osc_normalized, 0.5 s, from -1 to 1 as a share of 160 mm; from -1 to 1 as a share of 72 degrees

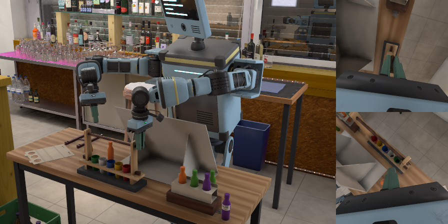R 498 -281 235, 30 40 -87, 81 -59 0, 0. L 559 0 193, 0 -1 -100, 100 -2 0, 10. Base. Camera 1720 796 791, -82 -48 -31, -50 86 1

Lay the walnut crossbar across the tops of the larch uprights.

[0.000, 0.000, 0.000, 0.000, 0.000, 0.000, 1.00, -0.007, -0.082, -0.001, 0.000, 0.000, 0.000, 1.00, 0.000, 0.000, 0.000]
